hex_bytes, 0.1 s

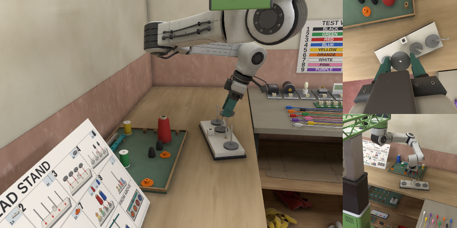R 192 401 999, -36 93 6, 17 0 98, 54. Base. Camera 548, -2 38 93, 100 4 0

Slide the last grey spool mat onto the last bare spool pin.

7E57F3842800800800866800800800
